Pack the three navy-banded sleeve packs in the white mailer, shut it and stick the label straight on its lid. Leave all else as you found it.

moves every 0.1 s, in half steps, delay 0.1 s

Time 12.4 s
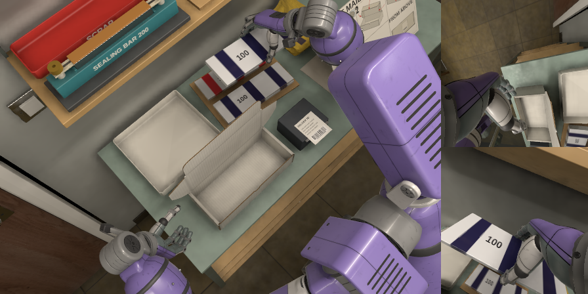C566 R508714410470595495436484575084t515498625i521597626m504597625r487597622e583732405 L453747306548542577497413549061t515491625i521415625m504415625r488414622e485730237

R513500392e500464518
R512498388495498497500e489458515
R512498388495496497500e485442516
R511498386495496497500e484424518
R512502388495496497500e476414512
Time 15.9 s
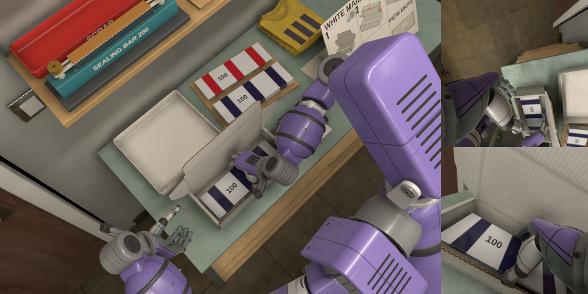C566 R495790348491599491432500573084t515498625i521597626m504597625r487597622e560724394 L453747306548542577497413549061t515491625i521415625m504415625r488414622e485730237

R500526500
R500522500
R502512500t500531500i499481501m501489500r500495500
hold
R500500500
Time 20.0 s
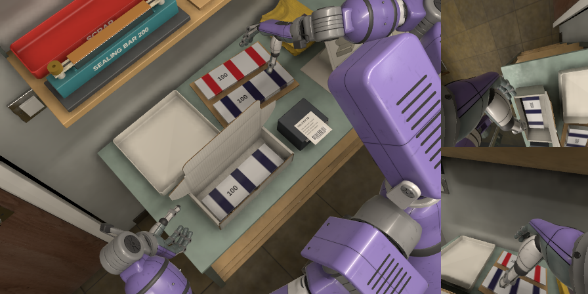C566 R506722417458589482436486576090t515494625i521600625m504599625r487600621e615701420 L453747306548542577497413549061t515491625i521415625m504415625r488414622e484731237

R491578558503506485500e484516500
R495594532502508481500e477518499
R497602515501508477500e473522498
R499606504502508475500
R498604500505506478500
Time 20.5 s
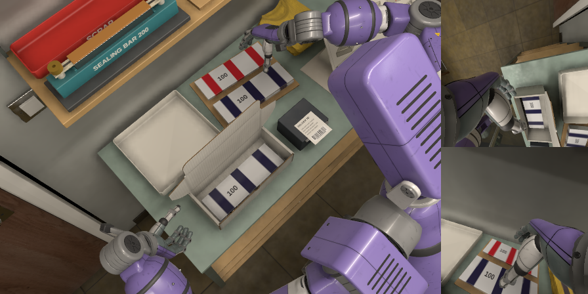C566 R506747426474595485439496579090t515494625i521600625m504599625r487600621e609706419 L453747306548542577497413549061t515491625i521415625m504415625r488414622e484730237

R498600499505504480500
R498594499506502482500
R498580499509502486500e471522493
R500558498508502490500
R500532498505500495500
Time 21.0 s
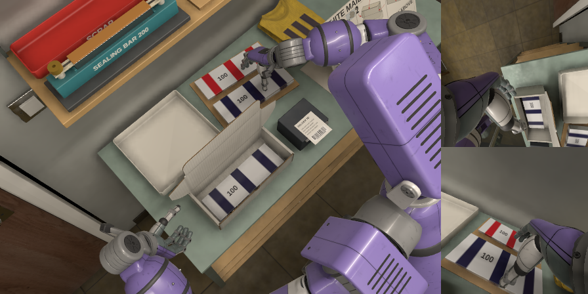C566 R506769426488599491441500581090t515494625i521600625m504599625r487600621e602713417 L453747306548542577497413549061t515491625i521415625m504415625r488414622e485730237

R500520500
R500512500501500498500
R500506500
R500502500
R500502500
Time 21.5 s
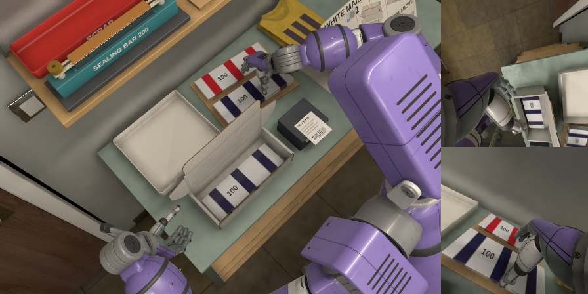C566 R506773426490599493441500581090t515494625i521600625m504599625r487600621e600715417 L453747306548542577497413549061t515491625i521415625m504415625r488414622e485730237

hold
hold
hold
R500512500t500494499i500505499m500507500r500506500
R500526500t500494498i500506498
R500536500i500504499r500505500
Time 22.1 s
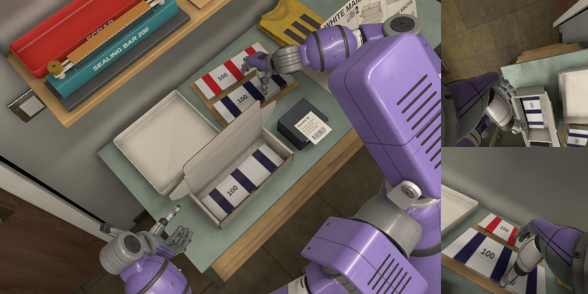C566 R506774426490599493441500581096t515491624i521603625m504603625r487604622e600716417 L453747306548542577497413549061t515491625i521415625m504415625r488414622e485730237

R500540498
R501536498
R502532500
R500528502
R500526500
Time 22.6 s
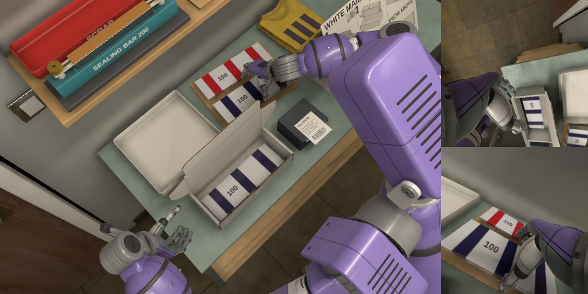C566 R506784426490599493441500581096t515488623i521606624m504606625r487607621e600721415 L453747306548542577497413549061t515491625i521415625m504415625r488414622e485730237

R500524500
R500522500e496504499
hold
R500504500
hold
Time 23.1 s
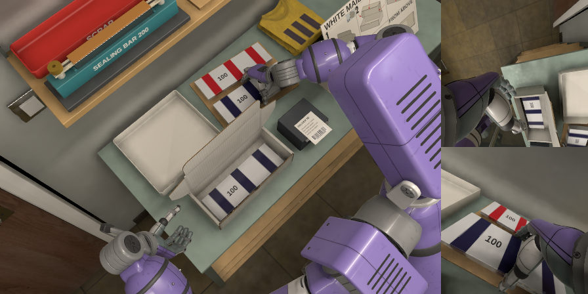C566 R506789426490599493441500581096t515488623i521606624m504606625r487607621e599722415 L453747306548542577497413549061t515491625i521415625m504415625r488414622e484731237

R500500500
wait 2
Rt500509502i500493501m500497500r501497500
Rt500511502i500491501m500491500r501491500
Rm500488500r500488500
Rt500501500i500499500m500499500r500492500
Rt500512502i500493502m500501501r500499500
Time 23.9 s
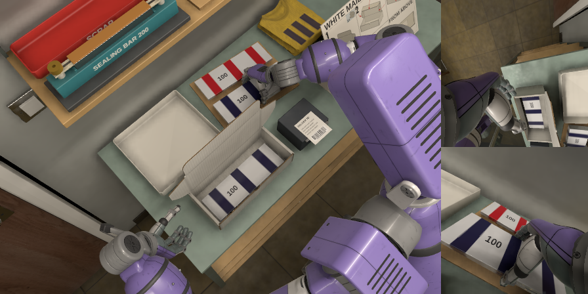C566 R506789426490599493441500581088t515495624i521598625m504598625r488597621e599722415 L453747306548542577497413549061t515491625i521415625m504415625r488414622e484731237

Rt501526502i500487502m500497501r500497500
R500498500t501535500i500482502m500492500r500496501
R500486500i499481502r500494501
R500470500t501532499i499480501
R498450500
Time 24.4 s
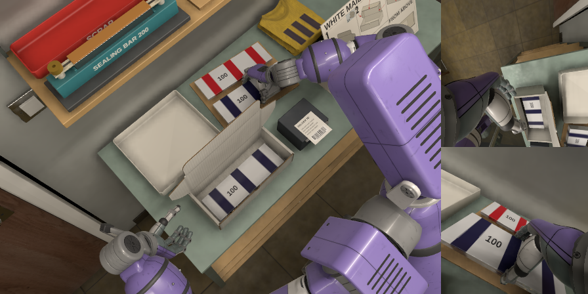C566 R506787426490599493441500581084t515499625i521598626m504598626r487598621e599721415 L453747306548542577497413549061t515491625i521415625m504415625r488414622e484731237

R500440500
R500442500r501495501
R500456502
R500474500
hold
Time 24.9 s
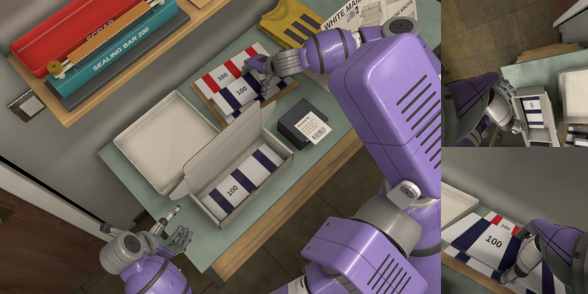C566 R506774426490599493441500581084t515499625i521598625m504598625r488598622e601716417 L453747306548542577497413549061t515491625i521415625m504415625r488414622e484731237

hold
Rt499531499
R500496500
R500482500e499486502
R500462500e501476506
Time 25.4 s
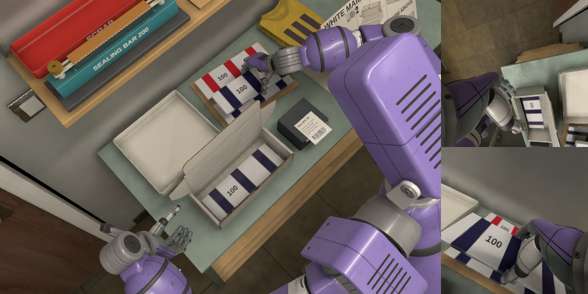C566 R506772426490599493441500581084t514498625i521597625m504598625r488598622e601715417 L453747306548542577497413549061t515491625i521415625m504415625r488414622e484731237

R500436500500500502500e506470507
R500418500501498504500e510466508
R500400500502496508500e514460507
R500394498502496510500e516462506
R500392498503496512500e520462505
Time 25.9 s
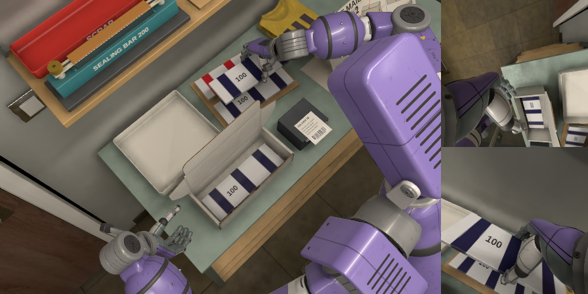C566 R506750426485599494440496580084t514498625i521597625m504598625r488598622e604706419 L453747306548542577497413549061t515491625i521415625m504415625r488414622e484730237

R501392498503496514500e517462504
R501392494503496514500e515464503
R503394485503494514500e513466501
R503404462501494512500e506470501
R506416439500494510500e502468500
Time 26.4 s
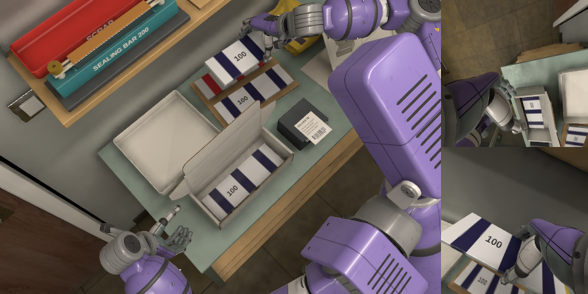C566 R506722422473596496437486577084t514498625i521597625m504598625r488598622e607697420 L453747306548542577497413549061t515491625i521415625m504415625r488414622e484730237

R509446418499496504500e496472499
R511466403499496502500
R512486396498496499500
R511496392497496497500
R511500392495496497500
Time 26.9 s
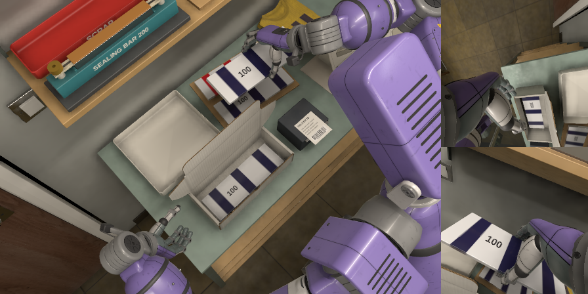C566 R509714397471596494435486574084t514498625i521597625m504598625r488598622e602691419 L453747306548542577497413549061t515491625i521415625m504415625r488414622e485730237

R513500392495496497500
R513500394497498497500e443474485
R511502392497498497500t502531500r500496500
R506512396497496495500
R500526397497496495500
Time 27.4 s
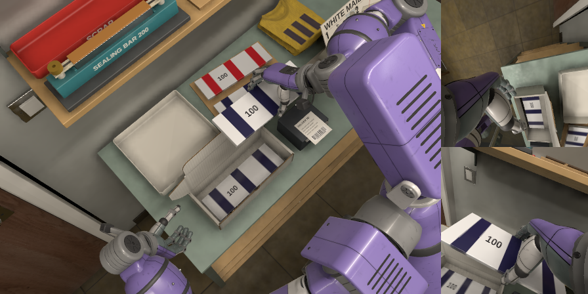C566 R512715368474596490433489573084t514498625i521597625m504598625r487598621e586687414 L453747306548542577497413549061t515491625i521415625m504415625r488414622e484731237

R490550410498498492500r501495501
R482568424498498492500e425504461
R474584445500498492500e440504465
R471592464501500494500e449522467
R467598473500500492500e454544472
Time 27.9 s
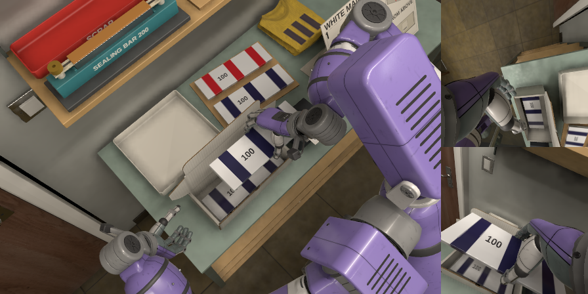C566 R507735350481598490431494572084t515498625i521597625m504598625r488598622e567689404 L453747306548542577497413549061t515491625i521415625m504415625r488414622e484731237

R466596477502500491500e458550473
R467596481502500493500e462552472
R470594489502500493500
R475590498501498494500
R481578507501498494500
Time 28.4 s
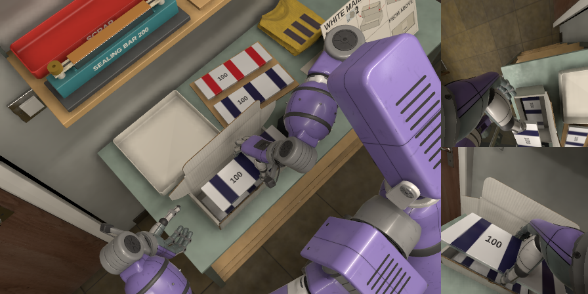C566 R499760346489599491431498572084t515498625i521597625m504598625r488598622e558703398 L453747306548542577497413549061t515491625i521415625m504415625r488414622e484731237

R488556509501498496500
R491534506
R497518505500500498500
R499508502
R499504502
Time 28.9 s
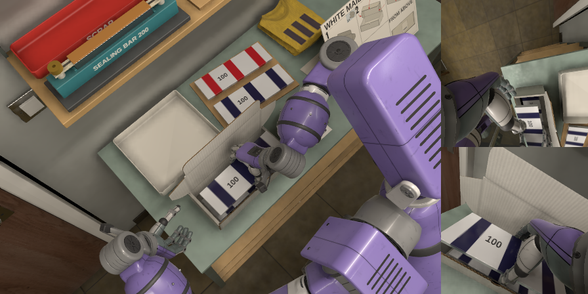C566 R497770347492599491430500572084t515498625i521597625m504598625r488598622e558709397 L453747306548542577497413549061t515491625i521415625m504415625r488414622e484731237

hold
R500500500
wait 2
R497512503
R492526508500502500500
R494536508
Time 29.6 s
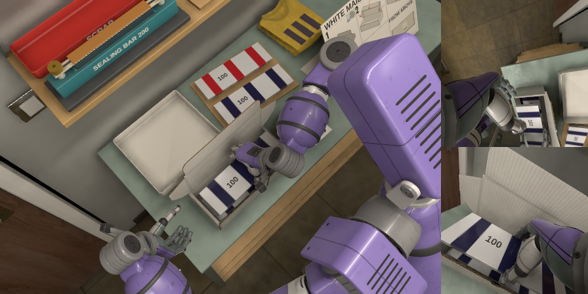C566 R496772348492599491430500572084t515498625i521597625m504598625r488598622e558711397 L453747306548542577497413549061t515491625i521415625m504415625r488414622e484731237

R495540505
R498544500
R498542500
R500536500
R500528502e501512496
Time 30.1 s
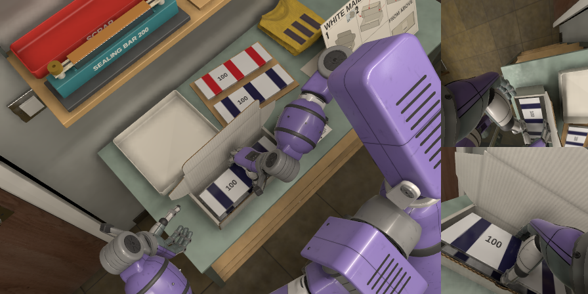C566 R495783349492599491431500572084t515498625i521597625m504598625r488598622e559718395 L453747306548542577497413549061t515491625i521415625m504415625r488414622e484731237

R500526502e501510496
R500526500e501512494
R500526500e501514496
R500522500e501512496
R500512500e500506498
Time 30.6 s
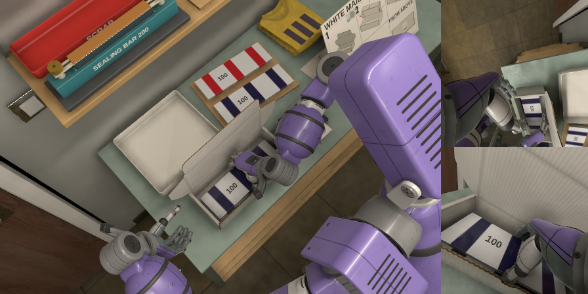C566 R495791349492599492431500572084t515498625i521597625m504598625r488598622e559721394 L453747306548542577497413549061t515491625i521415625m504415625r488414622e484731237

hold
R500500500
hold
Rt500523501i500486502m500494501r500497500
Rt500508501i500495501m500498500r500499500
Rt500499500i500501500m500501500r500501500
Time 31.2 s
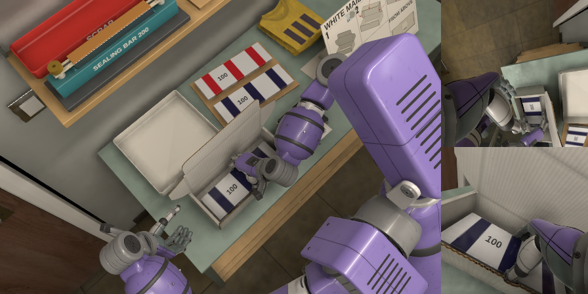C566 R495792349491599492431500572085t515498625i521597625m504598626r488598622e559721394 L453747306548542577497413549061t515491625i521415625m504415625r488414622e484731237

Rt500499500i500501500m500502500r500501500
R500496500i500501500r500502500
R500482500r500501500
R500466500
R500452500
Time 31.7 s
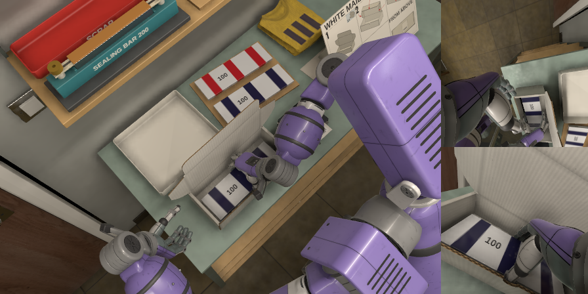C566 R495789349491599491431500572089t514496625i521599625m504600626r488600622e559720394 L453747306548542577497413549061t515491625i521415625m504415625r488414622e484731237

R502440500500500500500e498464511
R505426497497500505500t500499500i500501500e504458516
R510418491494500510500e509460520
R518410487491500513500t501498500e516464525
R523402486487500515500e523464527
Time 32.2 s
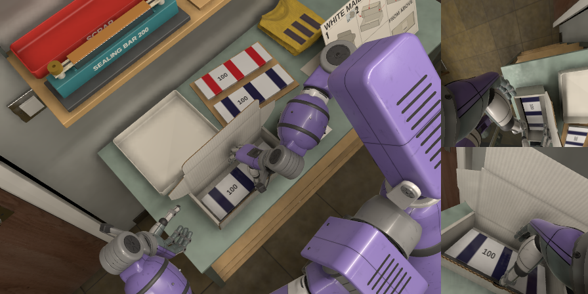C566 R497770347486598488431499572090t514495625i521600625m504600626r488600622e561710399 L453747306548542577497413549061t515491625i521415625m504415625r488414622e484731237

R527400493488500517500e530460530
R532400503490500517500e534458531
R534402514491500514500e543456535
R537404524493500512500e552454537
R537408532495500512500e560456537
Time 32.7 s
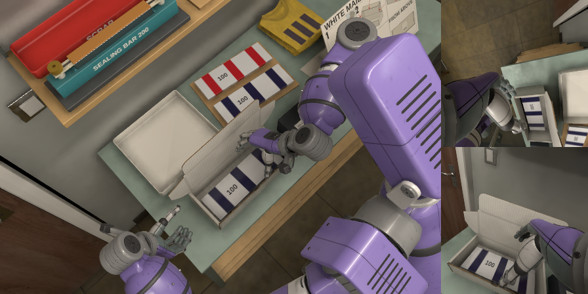C566 R504744348472594479431495573091t515494625i521600625m504600626r488600622e571698408 L453747306548542577497413549061t515491625i521415625m504415625r488414622e485730237

R536410539495498512500e571458536
R529418553497498511500
R521432571498500511500
R511450588498502509500
R503470598499502504500
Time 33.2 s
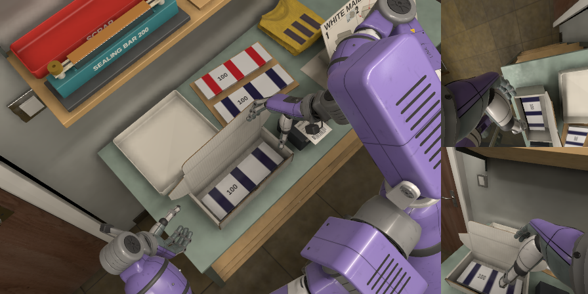C566 R512722362462589476432490573091t515494625i521600625m504600626r488600622e594692417 L453747306548542577497413549061t515491625i521415625m504415625r488414622e484731237

R494484604501502504500e583506513
R490496603503504503500
R487500606503504503500
R489502606503504503500
R489500606505504503500
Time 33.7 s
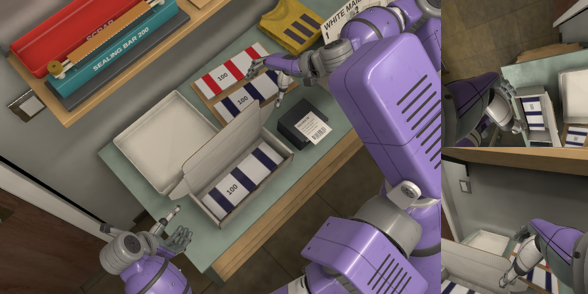C566 R510719390459588478434487574091t515494625i521600625m504600626r488600622e612695420 L453747306548542577497413549061t515491625i521415625m504415625r488414622e484731237

R488502604
R488510602502504501500e520504499
R489522599504506499500
R490544587504506493500
R492570570503506487500
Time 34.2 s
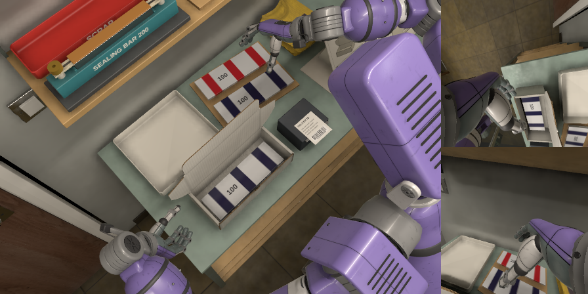C566 R506722418458589482436485576091t515494625i521600625m504600626r488600622e616697420 L453747306548542577497413549061t515491625i521415625m504415625r488414622e485730237

R492588543502506483500
R495602524502508481500
R498602509501508479500e471522499
R500606502501506479500e468522497
R500598498504504481500e468526497
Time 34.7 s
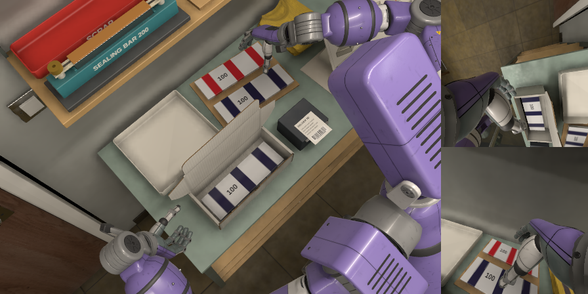C566 R506747426473595485439495579091t515494625i521600625m504600626r488600622e609704419 L453747306548542577497413549061t515491625i521415625m504415625r488414622e485730237

R500598498505504480500e468530495
R498588499508504484500e466530494
R498576499509502487500e471526493
R500560498506500490500
R498534500505500495500
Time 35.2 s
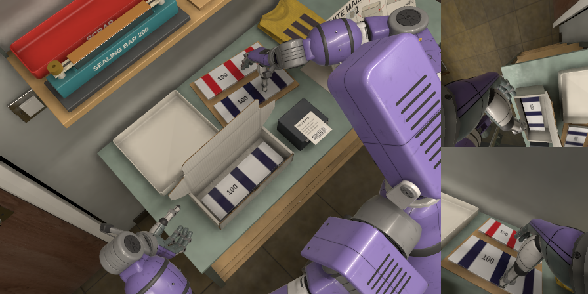C566 R506771426488599491441500581091t515494625i521600625m504600626r488600622e601711418 L453747306548542577497413549061t515491625i521415625m504415625r488414622e484730237

R500520500
R500510500501500498500
R500506500
hold
hold
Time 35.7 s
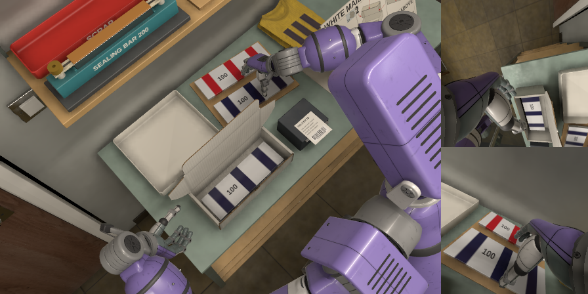C566 R506776426490599493441500581091t515494625i521600625m504600626r488600622e600713417 L453747306548542577497413549061t515491625i521415625m504415625r488414622e484731237

hold
R500512500500502500500t500494499i500506499m500506500r500507500
R502526500
R502538500500502500500
R502540501500502500500
R502536501
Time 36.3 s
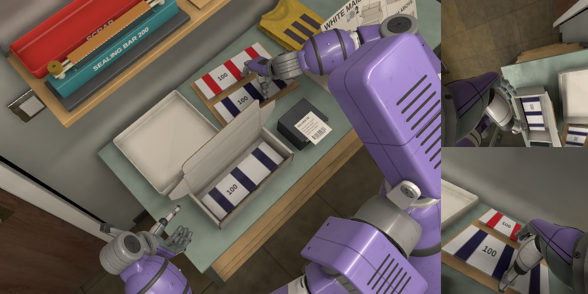C566 R506781426490599493442500581096t515488623i521606624m504606626r488607622e599716416 L453747306548542577497413549061t515491625i521415625m504415625r488414622e484731237

R502532500
R500528498
R500528500
R500524500
R500522500e495504497
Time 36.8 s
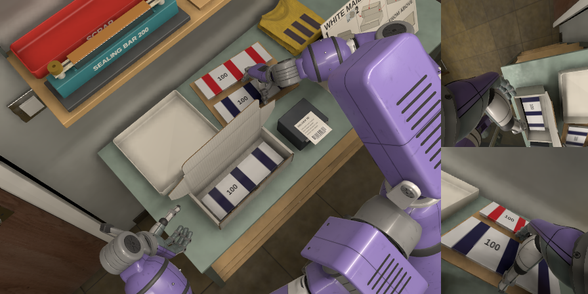C566 R506790427490599493442500582096t515488623i521605624m504606626r488607622e598720415 L453747306548542577497413549061t515491625i521415625m504415625r488414622e484731237

R500512500
hold
hold
hold
Rt500504501i500497501m500498499r500497500
Rt500510501i500492501m500492499r500492500
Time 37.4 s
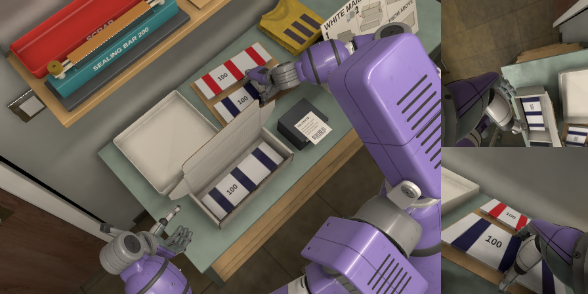C566 R506792426490599493442500582096t515488623i521605624m504606626r488607622e598720415 L453747306548542577497413549061t515491625i521415625m504415625r488414622e485730237

Rt500513501i500488501m500489500r500488500
Rt500506501i500498500m500500501r500496500
Rt500513505i500498501m500501501
Rt500525504i500492502m500497500r500498500
Rt500529502i499484503m500493500r500494501
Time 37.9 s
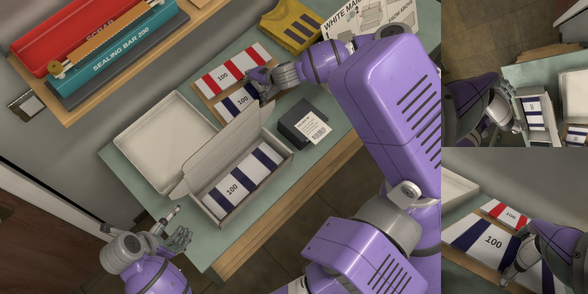C566 R506792426490599493442500582088t515497626i521601626m504600626r488600622e598720415 L453747306548542577497413549061t515491625i521415625m504415625r488414622e485730237

R500488500i499482503m500492500r500493501
R500472500t500527500i499481503m500491500r500493501
R498450500i500482503
R500438500
R500440500t500528501m501493500
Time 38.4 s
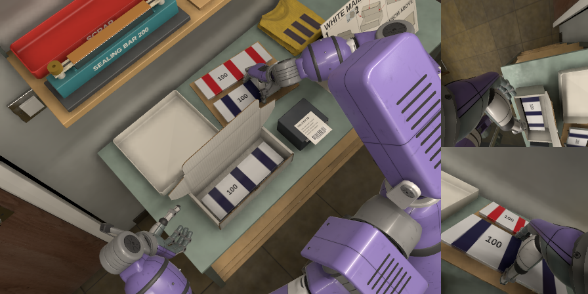C566 R506784426490599493442500582085t515498625i521599626m503598626r487598622e599717416 L453747306548542577497413549061t515491625i521415625m504415625r488414622e484730237

R500456500
R498474500
R500492500
hold
hold
R500480500e499484504
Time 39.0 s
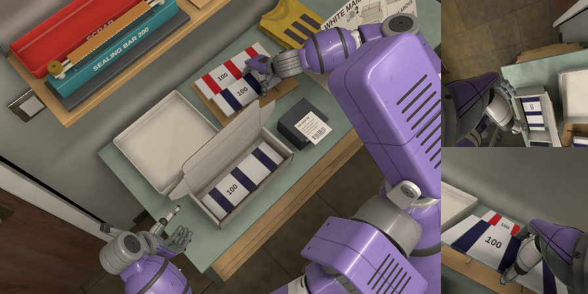C566 R506777426490599493442500582085t515498625i521599626m504598626r487598622e600714417 L453747306548542577497413549061t515491625i521415625m504415625r488414622e485730237

R500460500e501476506
R500434500500500502500e508470506
R500416500501500504500e512464505
R500402500502498508500e516460506
R500394498502496510500e520460505
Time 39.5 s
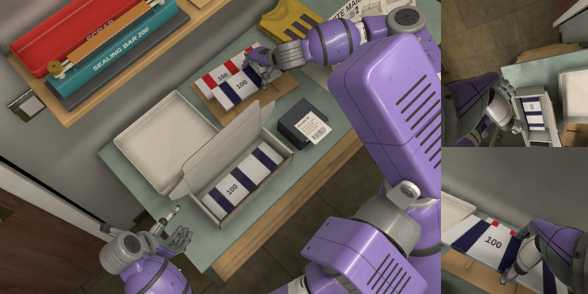C566 R506761427488599494442498582085t515498625i521599626m504598626r487598622e602706419 L453746306548542577497413549061t515491625i521415625m504415625r488414622e485730237

R501392498503494512500e522460505
R500388498503494514500e519460504
R501394496503494512500e517464502
R500388490503494514500e515462501
R503398470501494512500t499527501r501494501e512466499
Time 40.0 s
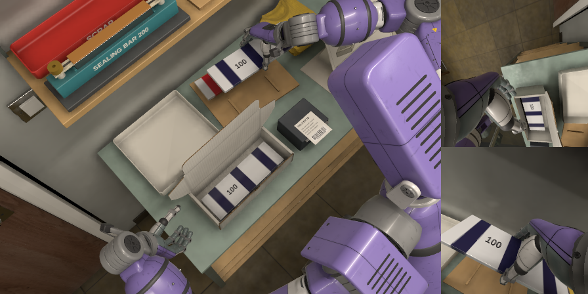C566 R506732426477597496439489578085t515498625i521599626m504598626r487598622e608696420 L453747306548542577497413549061t515491625i521415625m504415625r488414622e484731237

R506408449500494510500e508466498
R508432422499494506500
R510460405499496502500
R509480395498496500500
R510492390498496499500
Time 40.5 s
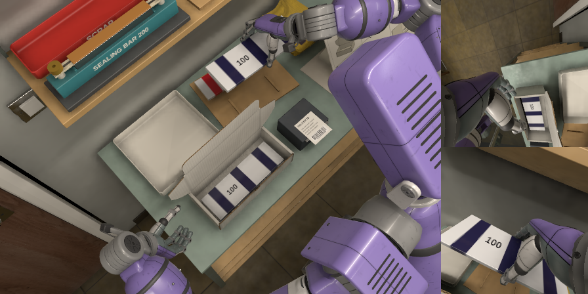C566 R508714407471595495436485575085t515498625i521599626m504598626r488598622e606689419 L453747306548542577497413549061t515491625i521415625m504415625r488414622e484731237

R511500392497496497500e461478493
R510500390495496497500
R511500392495496495500
R510500390
R507510391497496497500
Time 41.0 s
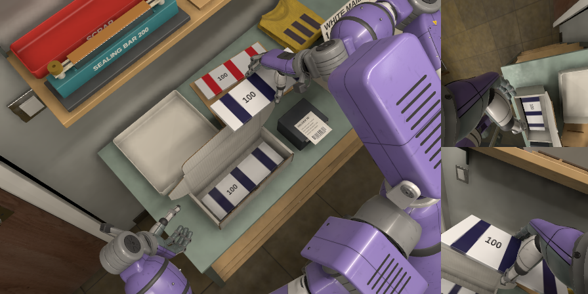C566 R511714378473596491433488574085t515498625i521599626m504598626r488598622e593684416 L453747306548542577497413549061t515491625i521415625m504415625r488414622e484731237

R501524395497496495500t501527501e418482466
R492544407498498492500
R483564422500498492500
R476582442500498492500
R469592458500500492500
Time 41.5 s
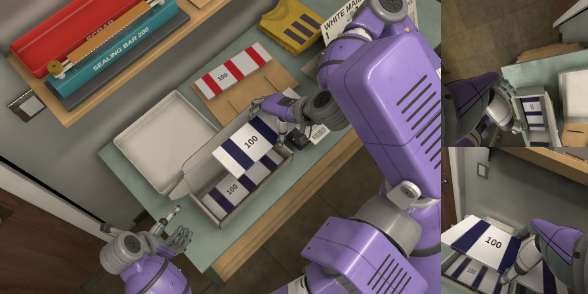C566 R510726353479597490431493572085t515498625i521599626m504598626r488598622e570686406 L453747306548542577497413549061t515491625i521415625m504415625r488414622e484731237

R466596469501500494500e447548470
R465600474501500494500e453548468
R467596481501500494500e465550474
R470598487501500494500e472554476
R475590498499500494500e486550485
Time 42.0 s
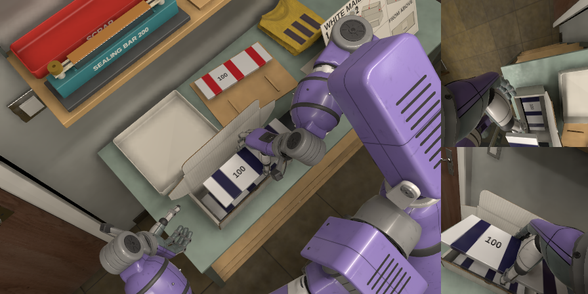C566 R501752346486599490431497573085t515498625i521599626m504598626r488598622e559699399 L453747306548542577497413549061t515491625i521415625m504415625r488414622e484730237

R479584507e494544491
R486558512498500499500
R494534508
R497516505
R499510502
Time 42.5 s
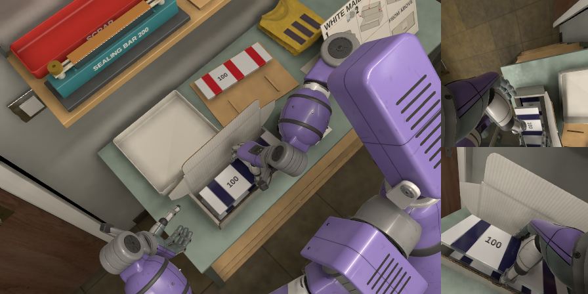C566 R497768347489599489431500573085t515498625i521599626m504598626r488598622e558707397 L453747306548542577497413549061t515491625i521415625m504415625r488414622e484731237

R499504502t501526501
R499502502
hold
hold
hold
